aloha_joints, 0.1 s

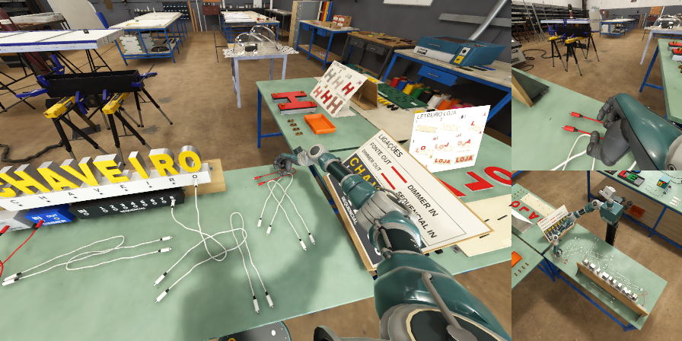R joints 51 40 -51 51 105 -50 -15, 674 -231 70, -10 58 -81, 98 18 0, 11, tips 17 29 106, 17 66 108, 6 44 74, -10 40 66, -22 39 59. Torso joints 766. Base. Head -11 46. Camera 133 -21 668, 68 -14 -72, -20 -98 0
[0.884, 0.701, -0.886, 0.896, 1.838, -0.870, -0.257, 0.11, 0.017, 0.029, 0.106, 0.017, 0.066, 0.108, 0.006, 0.044, 0.074, -0.010, 0.040, 0.066, -0.022, 0.039, 0.059, 0.766, 0.000, 0.000, 0.000, -0.200, 0.799]

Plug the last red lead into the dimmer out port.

[0.923, 0.576, -0.850, 0.667, 1.884, -0.978, -0.511, 0.12, 0.017, 0.029, 0.107, 0.017, 0.066, 0.108, 0.006, 0.044, 0.074, -0.010, 0.040, 0.066, -0.020, 0.038, 0.059, 0.766, 0.000, 0.000, 0.000, -0.199, 0.799]
